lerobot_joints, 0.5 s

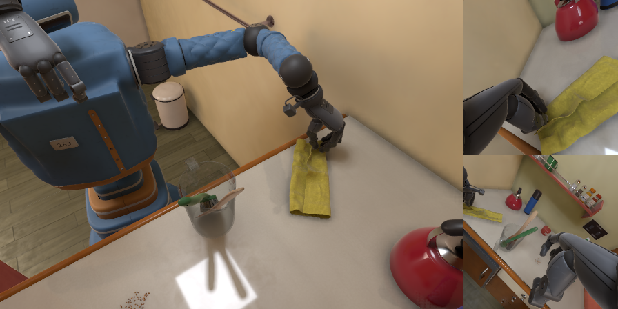R joints 146 6 -74 88 -80 95 -112, 409 81 315, 0 0 -100, 94 35 0, 28, tips 17 16 108, 27 77 109, 6 44 75, -13 40 66. L joints 113 90 -89 104 64 -89 65, 478 590 39, -5 -8 -100, -59 -80 9, 2, tips 17 -38 123, 24 -56 124, 6 -58 124, -14 -59 121. Torso joints 231. Camera 897 200 602, -64 22 -74, 38 92 -5
{"right_j1.pos": 146.0, "right_j2.pos": 5.6, "right_j3.pos": -74.5, "right_j4.pos": 87.6, "right_j5.pos": -80.1, "right_j6.pos": 94.6, "right_j7.pos": -111.8, "right_grip.pos": 29, "right_thumb_x.pos": 17.4, "right_thumb_y.pos": 15.6, "right_thumb_z.pos": 107.9, "right_index_x.pos": 26.7, "right_index_y.pos": 76.9, "right_index_z.pos": 108.5, "right_middle_x.pos": 5.6, "right_middle_y.pos": 44.0, "right_middle_z.pos": 74.6, "right_ring_x.pos": -13.1, "right_ring_y.pos": 40.0, "right_ring_z.pos": 66.3, "left_j1.pos": 112.8, "left_j2.pos": 90.1, "left_j3.pos": -88.6, "left_j4.pos": 104.3, "left_j5.pos": 64.0, "left_j6.pos": -89.4, "left_j7.pos": 65.1, "left_grip.pos": 3, "left_thumb_x.pos": 17.1, "left_thumb_y.pos": -38.1, "left_thumb_z.pos": 122.5, "left_index_x.pos": 24.3, "left_index_y.pos": -55.8, "left_index_z.pos": 124.1, "left_middle_x.pos": 5.6, "left_middle_y.pos": -58.3, "left_middle_z.pos": 124.2, "left_ring_x.pos": -13.7, "left_ring_y.pos": -59.5, "left_ring_z.pos": 121.4, "t1.pos": 230.5}

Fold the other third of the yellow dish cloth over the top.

{"right_j1.pos": 146.0, "right_j2.pos": 5.5, "right_j3.pos": -74.5, "right_j4.pos": 87.5, "right_j5.pos": -80.1, "right_j6.pos": 94.6, "right_j7.pos": -111.8, "right_grip.pos": 30, "right_thumb_x.pos": 17.4, "right_thumb_y.pos": 15.7, "right_thumb_z.pos": 107.9, "right_index_x.pos": 26.6, "right_index_y.pos": 77.2, "right_index_z.pos": 108.6, "right_middle_x.pos": 5.6, "right_middle_y.pos": 43.7, "right_middle_z.pos": 74.2, "right_ring_x.pos": -13.4, "right_ring_y.pos": 40.7, "right_ring_z.pos": 65.6, "left_j1.pos": 110.5, "left_j2.pos": 90.8, "left_j3.pos": -89.9, "left_j4.pos": 104.8, "left_j5.pos": 63.4, "left_j6.pos": -86.5, "left_j7.pos": 66.8, "left_grip.pos": 7, "left_thumb_x.pos": 16.9, "left_thumb_y.pos": -34.5, "left_thumb_z.pos": 123.9, "left_index_x.pos": 24.6, "left_index_y.pos": -58.1, "left_index_z.pos": 125.0, "left_middle_x.pos": 5.6, "left_middle_y.pos": -58.7, "left_middle_z.pos": 124.9, "left_ring_x.pos": -13.2, "left_ring_y.pos": -59.4, "left_ring_z.pos": 121.4, "t1.pos": 230.5}
